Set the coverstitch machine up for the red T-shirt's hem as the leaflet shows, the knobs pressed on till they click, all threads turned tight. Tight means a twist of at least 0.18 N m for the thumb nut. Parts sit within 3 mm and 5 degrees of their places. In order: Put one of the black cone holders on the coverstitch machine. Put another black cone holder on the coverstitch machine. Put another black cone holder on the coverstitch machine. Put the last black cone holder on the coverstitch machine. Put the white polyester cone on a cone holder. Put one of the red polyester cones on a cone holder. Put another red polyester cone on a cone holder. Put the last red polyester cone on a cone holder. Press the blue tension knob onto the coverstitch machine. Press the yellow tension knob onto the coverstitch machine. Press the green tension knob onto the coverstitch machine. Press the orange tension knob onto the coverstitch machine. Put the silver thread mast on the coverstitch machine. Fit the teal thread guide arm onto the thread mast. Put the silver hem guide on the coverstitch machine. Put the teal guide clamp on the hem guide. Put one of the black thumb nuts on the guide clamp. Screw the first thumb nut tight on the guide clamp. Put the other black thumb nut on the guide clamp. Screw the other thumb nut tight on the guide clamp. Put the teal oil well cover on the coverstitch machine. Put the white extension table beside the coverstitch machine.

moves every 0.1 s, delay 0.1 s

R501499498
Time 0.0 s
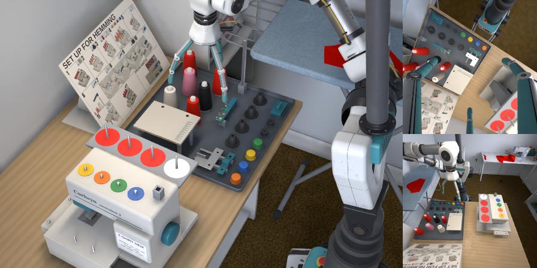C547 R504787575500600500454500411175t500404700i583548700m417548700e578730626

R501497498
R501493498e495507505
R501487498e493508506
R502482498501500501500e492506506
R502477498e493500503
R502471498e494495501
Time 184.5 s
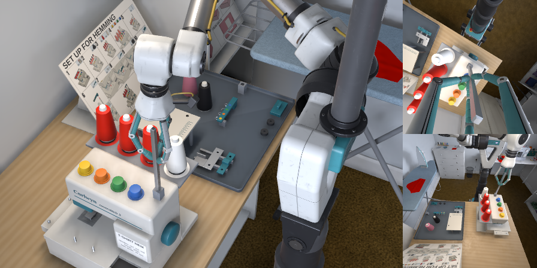C547 R474771487496600496452495412004t500494699i510504699m492503699e518687571

hold
hold
hold
hold
Rt500503499i490497497m510497497
R501501499500499500500t500501500i496499499m503499499
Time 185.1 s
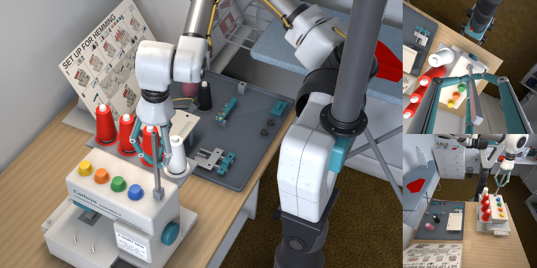C547 R474773487496600496452495412004t500494699i510504699m492503699e517688571

Rt500499500i501500500m499500500
R501500499500500500500i501501500m499501500
Rt500498500i502501500m499501500
R500496498t500497500i502502500m499502500e502495499
R500488498t500492500i504503500m496503500
R500479498t500487500i508506500m491506500
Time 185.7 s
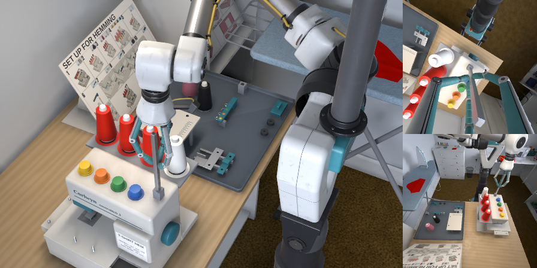C547 R474772487496600496453495412013t500489699i514507699m489505699e518687571

R500471498t500489500m492506500
R501467498i503503500
R501464498t500498500
R501463498
R501462498
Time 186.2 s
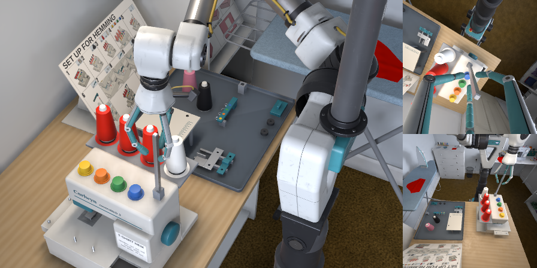C547 R474760487496600496453495412032t500478699i520511699m481511699e521681570

R501462499
R502462503e512483500
R504462510t500498500i501501500m498501500
R507470527
R511480545m499501500
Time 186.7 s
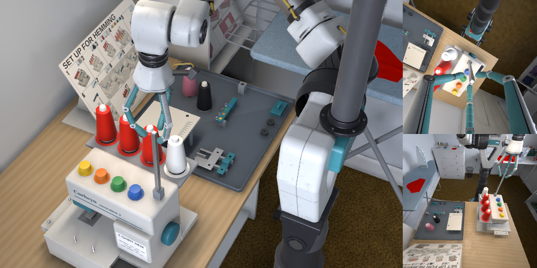C547 R475745490496600496453494412034t500476699i521512699m479512699e526675571

R513498559501500499500
R513513565e544524540
R512526565e544529538
R512534562e545532536
R512538560
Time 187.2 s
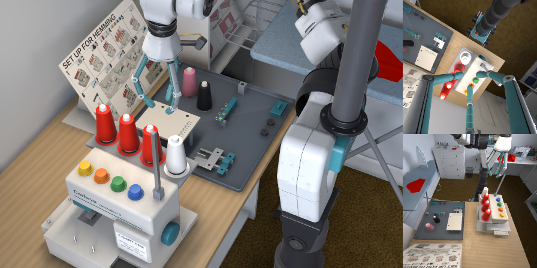C547 R480750515496600496453495412035t500476699i521512699m479512699e543684586

R513541558
R514541557502500499500
R516542557
R517542556e547533519
R518543556e549532516
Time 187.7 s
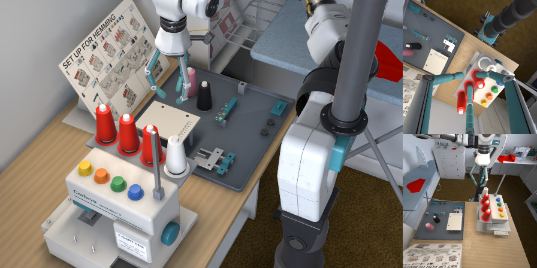C547 R486767539498600497453496412035t500476699i521512699m479512699e560699596

R519543555e550530513
R520543555
R521542554501500500500
R522542555
R524542554
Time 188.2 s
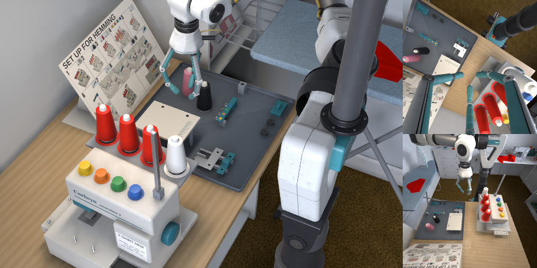C547 R493783559498600497453496412035t500476699i521512699m479512699e579710600

R524542554502500500500
R525542554
R526542554502500499500
R526542553
R527543553
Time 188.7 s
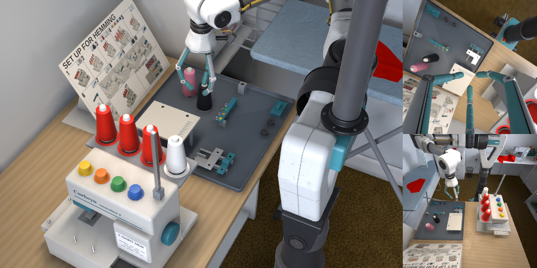C547 R502800582498600498453498412035t500476699i521512699m479512699e594718599

R526542553
R527543552
R527543552
R527543551
R527544551502500500500e509503499
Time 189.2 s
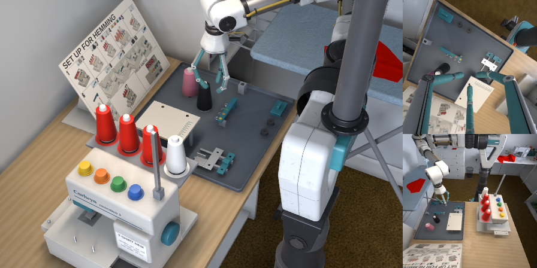C547 R513818603499600498453498412035t500476699i521512699m479512699e603723598

R527545550e503504499
R527545550
R527547548
R526548545501500499500
R522548540
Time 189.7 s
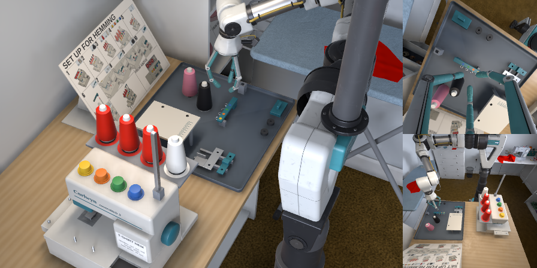C547 R524837624499600499453499412035t500476699i521512699m479512699e603725598

R516543529
R510535517
R505521507
hold
R501502499
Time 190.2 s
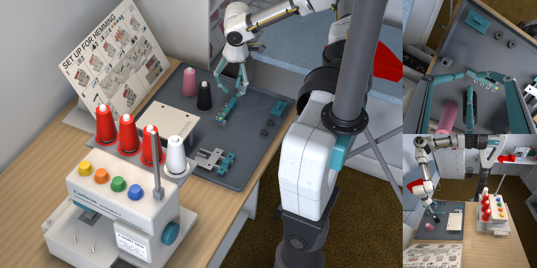C547 R529852634500600499453500412035t500476699i521512699m479512699e598728599

hold
hold
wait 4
R501497499
hold
hold
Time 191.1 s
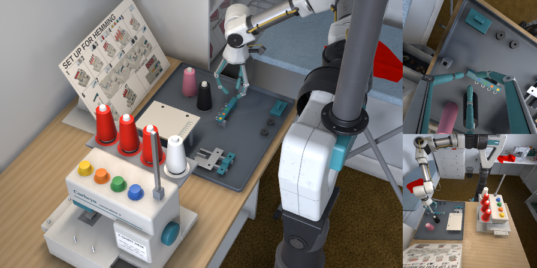C547 R529852634500600500453500412035t500476699i521512699m479512699e598728598

hold
hold
R500508498
R501518497t500502500i498499500m502499500
R501526497t500504500i496497500m504498500
R502527497t500504500m504498500
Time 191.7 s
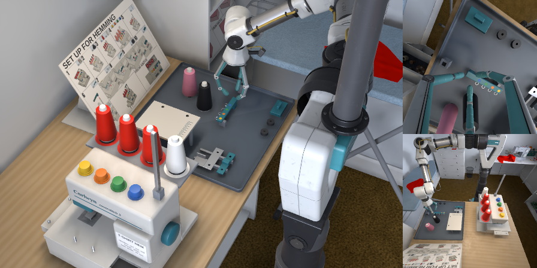C547 R529857634500600500453500412031t500478699i519511699m481511699e596730599

R501519498t500504500i496498500m504498500
Rt500504500i496498500m504497500
Rt500504500i496498500m504497500
Rt500504500i496498500m504497500
Rt500501500i497498499m503499499
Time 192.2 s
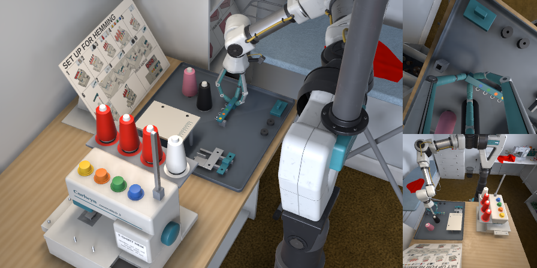C547 R529862634500600500453500412020t500484700i515508700m486508700e594732599

Rt500505498i492495497m508496497
Rt500509497i487492495m513493495
Rt500510496i486493494m514493494
R500493498t500509497
R500484498
R498471494501502500500i486493495
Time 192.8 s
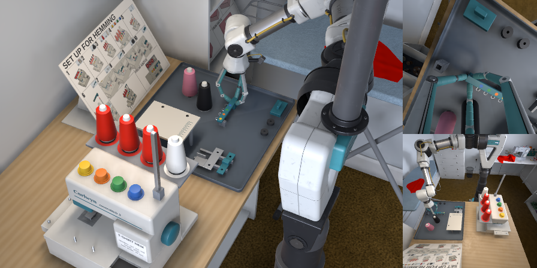C547 R529861634500600500453500412017t500486698i514507699m487507699e594731599

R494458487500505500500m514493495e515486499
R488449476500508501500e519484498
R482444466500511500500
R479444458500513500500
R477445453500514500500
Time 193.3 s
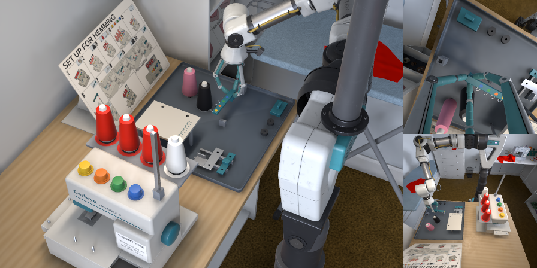C547 R524842625500600500443500417017t500486698i514507699m487507699e602726598

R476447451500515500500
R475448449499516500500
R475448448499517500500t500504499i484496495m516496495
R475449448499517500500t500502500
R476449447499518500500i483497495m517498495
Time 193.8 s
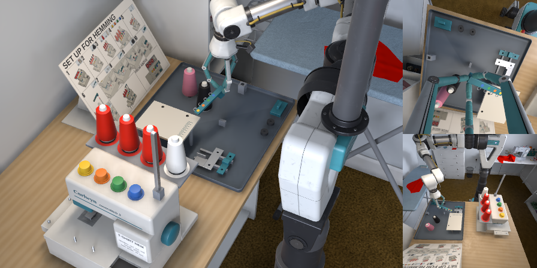C547 R514822605499600500427500432012t500491697i513505699m487505699e603723598

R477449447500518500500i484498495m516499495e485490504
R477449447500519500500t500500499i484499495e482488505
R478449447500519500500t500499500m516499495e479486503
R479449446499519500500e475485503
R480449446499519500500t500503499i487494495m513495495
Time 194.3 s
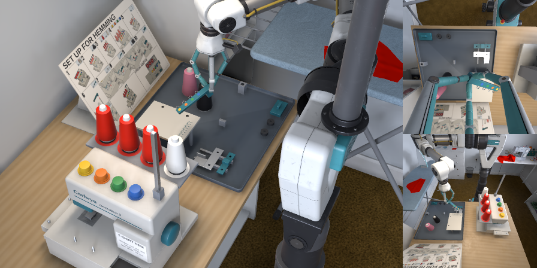C547 R506804587499600501413500451012t500491697i513506699m487505699e595718599

R481448446499520500500
R481448447499520500500
R482448447499520499500i486497495
R482448446499520499500
R483448446500520500500e462471496
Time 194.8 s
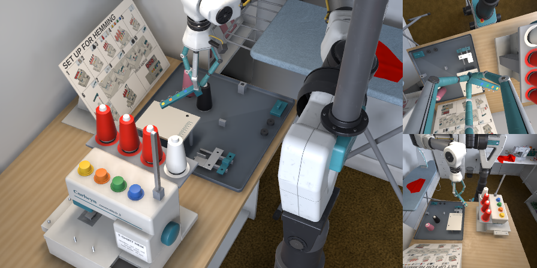C547 R498784566499600500403500476012t500491697i514504698m487504698e581710600

R483448445500520500500i486497496e462468494
R484448446500520500500m514497496e462465491
R484448445499519500500e462464488
R484448445499519500500
R485449445499519500500
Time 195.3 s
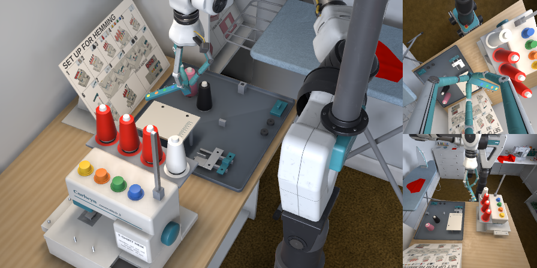C547 R491763545500600501400500503012t500491697i514505699m487504699e563695596

R485449444499518500500
R486450443500518500500
R485451442500517500500e465458471
R485453441500517500500e467458467
R485456439499516500500m514497495e468459464
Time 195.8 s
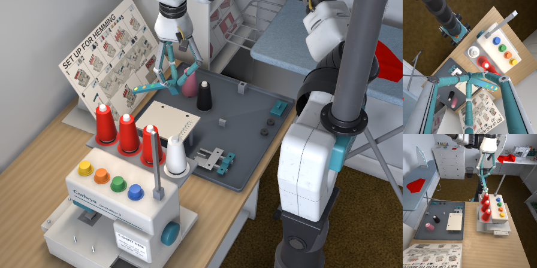C547 R484744523500600501404500528012t500491697i514505699m487504699e547678585

R485460436499515500500e468462460
R485470435499514500500
R485485434500513500500m514498495
R488500443500511500500
R492513459
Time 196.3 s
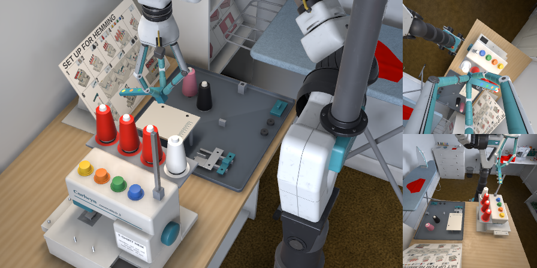C547 R478731498500600500411500546012t500491697i514505699m487505698e532665567

R496517477i485497495
hold
R501506497
R501501499499500501500
hold
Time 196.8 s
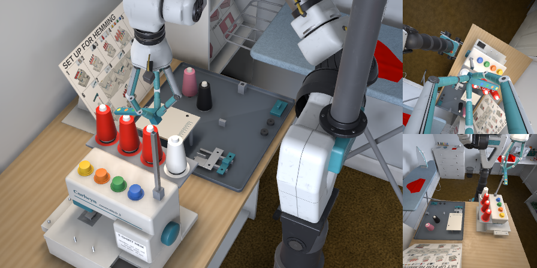C547 R476736491500600500414500550012t500492696i514505699m487505698e529665565

Rt500502500m515497496
hold
hold
Rt500502499
hold
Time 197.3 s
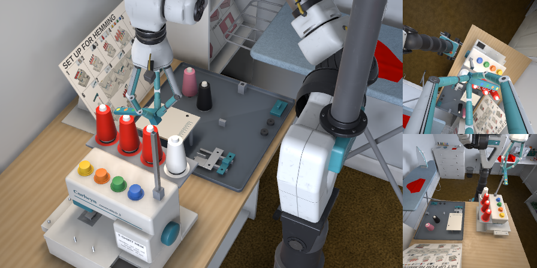C547 R476736491499600500414500550012t500491697i514505699m487505699e529665565

hold
Ri485498495
hold
R501500498m515498495
Ri485497495
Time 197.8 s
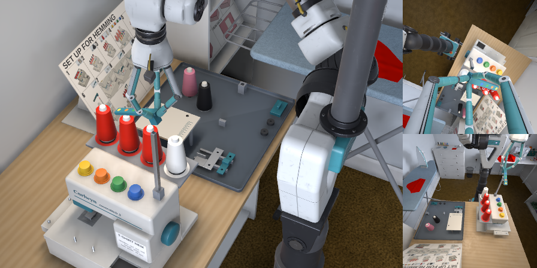C547 R476736491499600500414500550012t500492697i513506699m487505699e529665565

hold
R500500498
Rt500501500
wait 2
R500500495501503500500
R500501492501507500500m516498495
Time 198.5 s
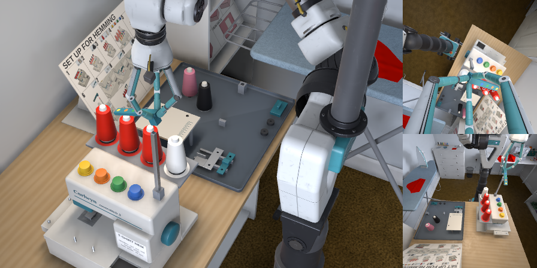C547 R476736490499600500414500550012t500491697i513505699m487505699e528665565

R498502488501512500500
R498502486500515500500
R497502486500515500500
R498501488500512500500e499492492
R499502492500508500500
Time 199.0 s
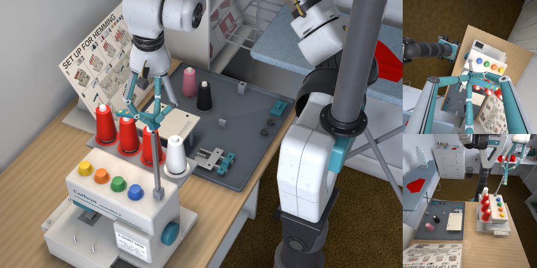C547 R475738487500600500423500564012t500491697i513505699m487505699e527663561

R500504496
R501506498
R501507498
R501507498
R501507498
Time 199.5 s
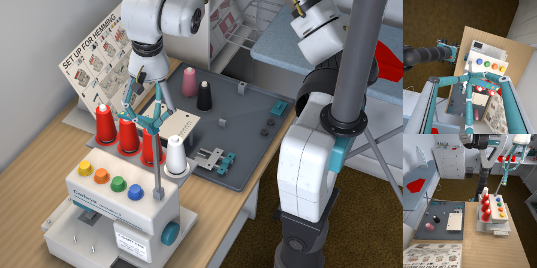C547 R475740485500600500426500568012t500491697i513505699m487505699e526662560

hold
hold
Rm515497495
Ri485498495
hold
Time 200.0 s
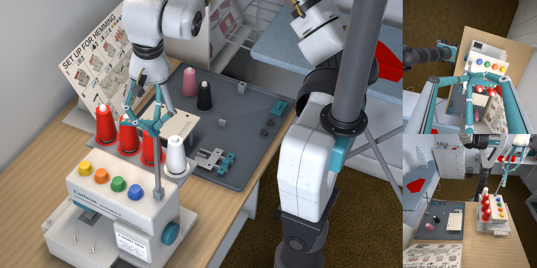C547 R475741486500600500426500568012t500492697i514506699m487506699e526663560

R501502498
hold
R500502498
hold
R500501498
R500501497
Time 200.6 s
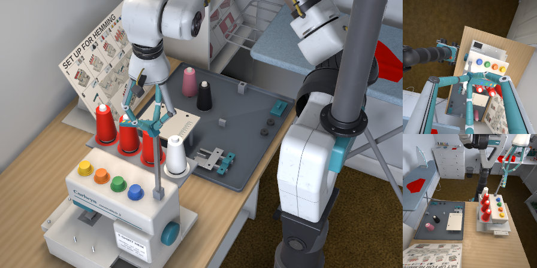C547 R474741485500600500426500568012t500492697i514506699m487506699e526663560

R501501497
R502501497
R503501498m515496495
R504501499
R503501500
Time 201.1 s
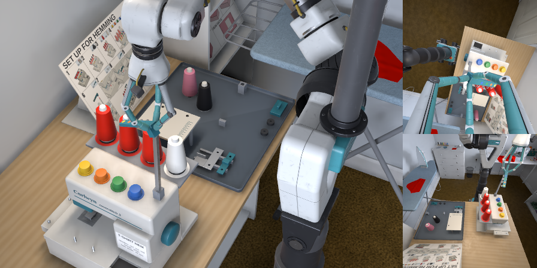C547 R475741485500600500426500568012t500492697i514506699m487506699e526663560

R502502500
R500502500
R499502500
R498501499m514496495
R499501498
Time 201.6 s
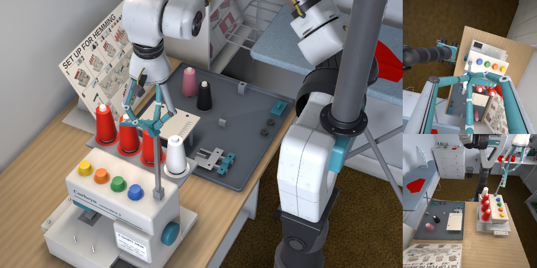C547 R475741486500600500426500568012t500492697i514506699m487506699e526663561

R499501496i484498496
R501501496
R502502497m515495495
Ri484498495
hold
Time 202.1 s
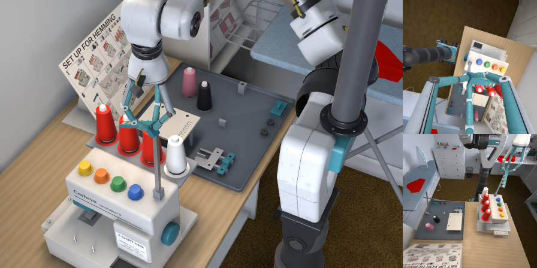C547 R474741485500600500426500568012t500492697i514506699m487506699e526663560

hold
hold
R501507498
R501512498
R501517498m514495495
R501518498t500502499i487494496m513494496
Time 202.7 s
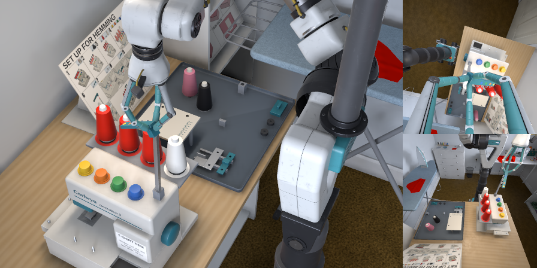C547 R474742486499600500426499568012t500492697i514506698m487506699e525664561

R502514498
hold
hold
hold
R501505498i486495495
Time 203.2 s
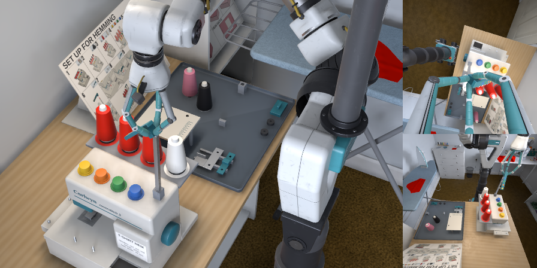C547 R474745485499600500426499568011t500493696i514505699m487505699e525665561

hold
R501502498
R501498498
R501493498t500501500i486496496
R501487498i486497496
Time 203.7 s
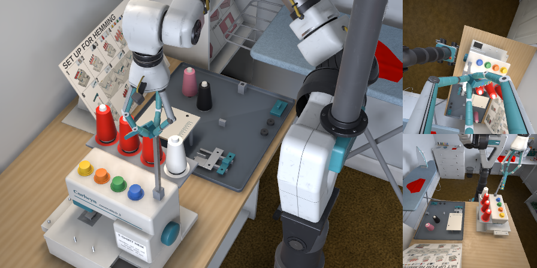C547 R474745485500600500426500568011t500493696i514505698m487505699e525665561

R501481498
R500477499
R500480499m514497495
Rm514498495
hold
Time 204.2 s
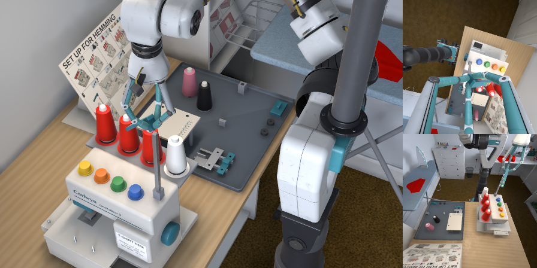C547 R474738486500600500426500568011t500493696i513505699m487503699e526663560

hold
hold
Rm514499495
hold
hold
R502490503e507496502
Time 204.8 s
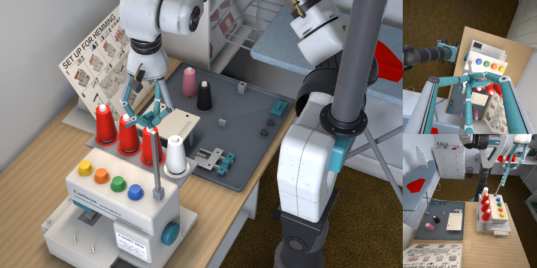C547 R474738486500600500426500568011t500493696i514505699m487503698e526663560

R505483510
R510481528
R515489545500499500500i486496495
R516504558500498500500
R515520564501497500500
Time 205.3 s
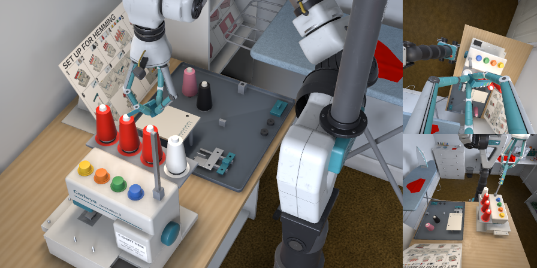C547 R477733495500600500426500567011t500493696i514505699m487504698e535664569

R512533563501497500500m515499495e535531544
R509541560
R508545556501497500500i485496495
R508548554
R509550552501497500500t500500501
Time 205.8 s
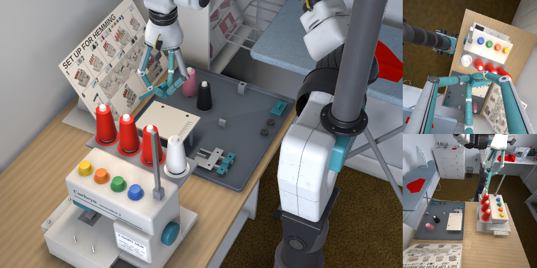C547 R482749523500600500423499564011t500493696i514505699m487504698e548677585

R511551552500497500500
R513552551500497500500e537540526
R515551551501497500500t500500499
R518551551501497500500
R520549550501497500500
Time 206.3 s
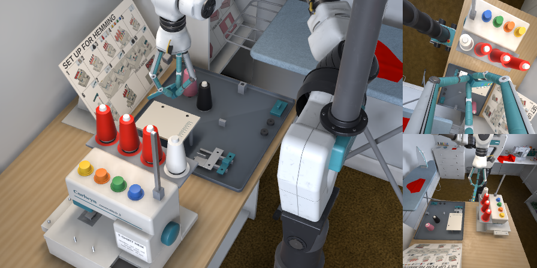C547 R486770544500600500421500561011t500492696i514505699m487504698e562693595

R524549550501497500500
R527547550501497500500t500500501
R531546549501497500500
R534545548500497500500e557530505
R537544546500497500500
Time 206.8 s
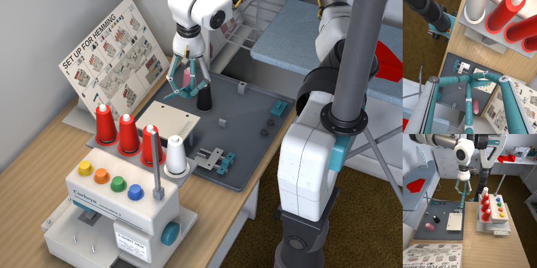C547 R496788563500600500419500558011t500492697i514505699m487504698e581708600

R539544545501497500500
R540545543501497500500m515499496
R540548541501497500500
R539550538501497500500
R537553535
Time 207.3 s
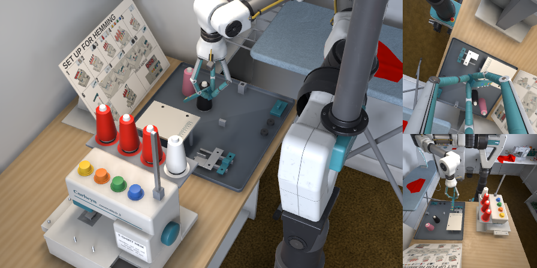C547 R513809582500600500416500554011t500492697i514505699m487504699e601718598

R534558530501498500500
R529562525501498500500
R522565519501498500500
R515564513501498500500
R509555506
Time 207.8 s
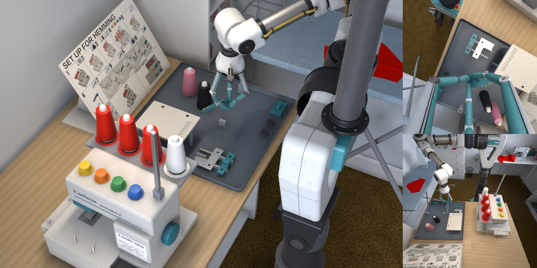C547 R523831592500600500415500552011t500492697i514505699m487504699e607724597

R505542502i484497495
R502525499m516499495
R501512499500500501500
hold
hold
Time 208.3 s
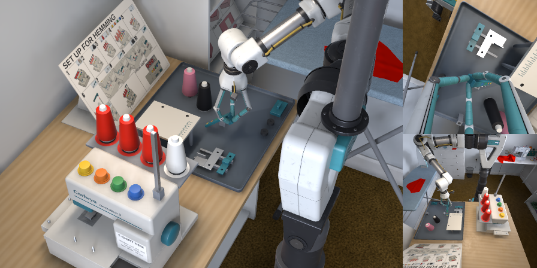C547 R525845593500600500414500551011t500492697i513506699m487504699e604726597

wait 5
R500498499
hold
hold
R500505498
R501512498
R505518496
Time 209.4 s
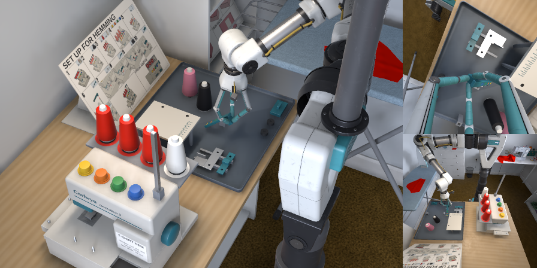C547 R525846594500600500414500551011t500492697i513506699m487504699e603726598

R508519494
R511519492
R512519491
R511520492t500501499i487495495m513496495
R510521493
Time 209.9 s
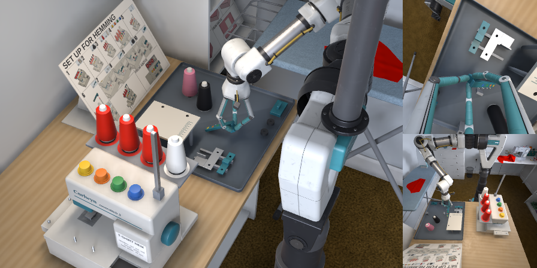C547 R528855591500600500414500551011t500493697i514505698m487504699e602728598

R508521494t500501499
R507520495i487496496
R505518495
R504515496m513498496
R503510497
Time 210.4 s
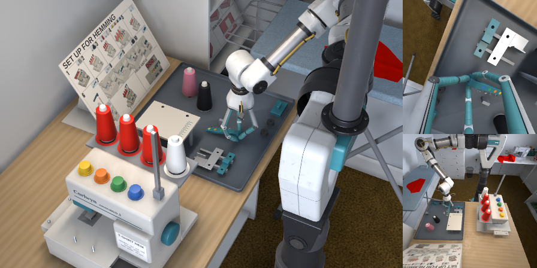C547 R531863590500600500414500551010t500493696i514504698m487503698e600731598

Ri486497496
hold
hold
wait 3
R500499499500499500500i493499498m507499498
Ri500500501m500500501
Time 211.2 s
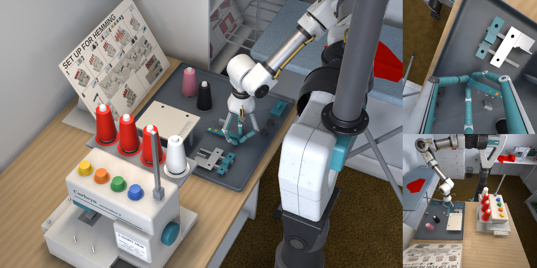C547 R531865589500600500414500551010t500493696i514504698m487503698e600731598

R500498499t500499500i501500500m499501500
Rt500498500i501501500m499501500
R500498498500501500500t500497500i501501499m499501499
R501496498t500497500i502502499m498502499
R502488498t500491502i505505500m495505500
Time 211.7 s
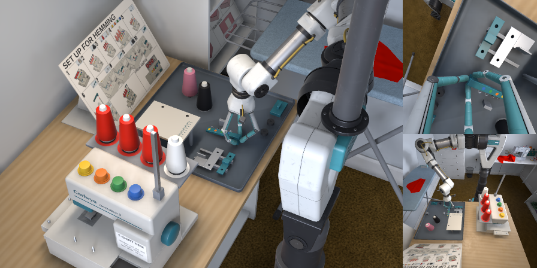C547 R531865589500600500414500551016t500490696i516505698m484504698e600731598

R503479497499500498500t500489503i504505501m495506501
R504466495497501494500t500491502i503504501m497505501
R504459495493501488500t500495501i501503501m499503501
R494460501491501484500t500497501
R483468508490501484500
